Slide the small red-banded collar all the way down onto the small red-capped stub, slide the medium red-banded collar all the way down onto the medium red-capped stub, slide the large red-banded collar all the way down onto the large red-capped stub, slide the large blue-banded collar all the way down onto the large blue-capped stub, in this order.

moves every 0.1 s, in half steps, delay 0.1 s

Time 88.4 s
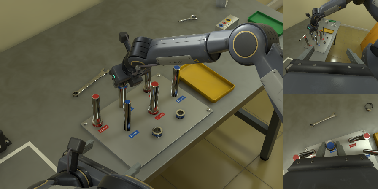C544 R488749520474586543585500552034e565662462 L488699411547540579586499449110e496619323

R502574499
R502566499
R502558499
R502540499
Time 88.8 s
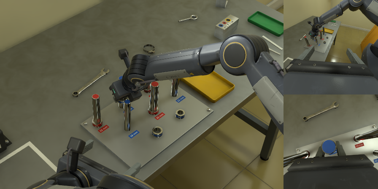C544 R488765520474587542585500552034e562671464 L488699411547540579586499449110e496619323

R502526499500500500516
hold
hold
hold
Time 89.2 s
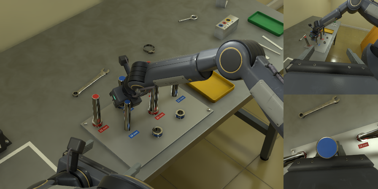C544 R488769520474587542585500552039e561675464 L488699411547540579586499449110e496619323

hold
R501498497
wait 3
R502486499
R502470499
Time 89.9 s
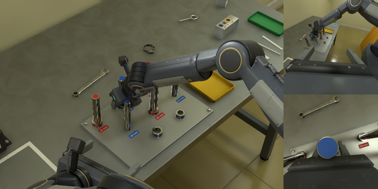C544 R488770520474587542585500552050e560675464 L488699411547540579586499449110e496619323

R503450497
R505434496501498502500
R507416492501496502500e522442490
R511406486503494501500
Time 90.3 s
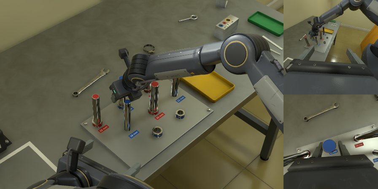C544 R488760520474587542585500553050e563669464 L488699411547540579586499449110e496619323

R516400477503492501500
R523402469503488503500
R532410461506484504500
R539422451507480506500
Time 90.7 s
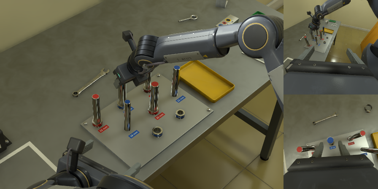C544 R491740516470585542582500558050e571653460 L488699411547540579586499449110e496619323

R539440447507480506500
R537456452504480505500
R529474462503484503500
R522486472502488504500
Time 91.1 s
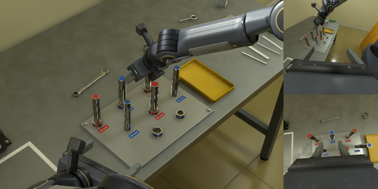C544 R498728506462582542574500567050e584639455 L488698411547540579586499449110e496619323

R510494484
hold
hold
hold
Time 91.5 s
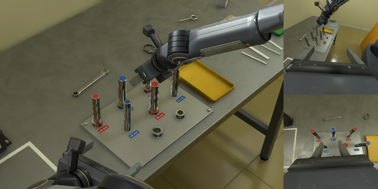C544 R501725502457581540569500573050e588636454 L488699411547540579586499449110e496619323

hold
hold
hold
hold
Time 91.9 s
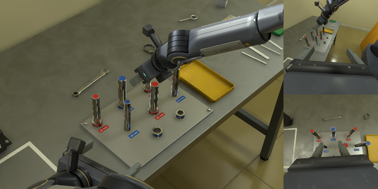C544 R501725502457581540569500573050e588636454 L488699411547540579586499449110e496619323

hold
hold
hold
hold
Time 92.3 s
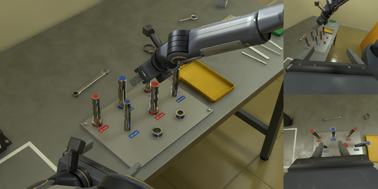C544 R501725502457581540569500573050e588636454 L488699411547540579586499449110e496619323

done
